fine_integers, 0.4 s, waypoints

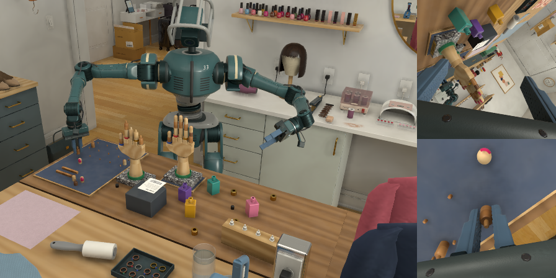R 316 -533 45, 0 0 -100, 52 -85 0, 16. L 546 304 212, 37 -85 -38, 72 0 70, 100. Base. Camera 2016 -13 960, -89 5 -45, 4 100 3
31612,-53325,4507,-30243,-8474,-2,1610,54558,30430,21184,16624,10448,-2039,9976,0,0,0

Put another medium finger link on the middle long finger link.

36725,-45417,16964,-29386,-11153,-34,0,54546,30446,21185,16622,10447,-2039,9976,-2,0,-2
